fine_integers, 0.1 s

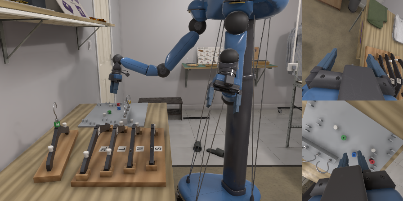R 628 -381 148, 22 13 -97, 40 -92 -3, 31. L 335 539 258, 40 50 -77, 91 -31 27, 94. Base. Camera 835 1338 528, -26 -93 -25, -96 27 -2
62794,-38058,14808,-29763,-6196,-3689,3071,33520,53878,25838,-22092,-17380,-9934,9400,0,0,0

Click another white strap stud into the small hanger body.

63720,-42991,13202,-29680,-6687,-4046,3071,33519,53885,25833,-22085,-17380,-9930,9400,2,3,-1
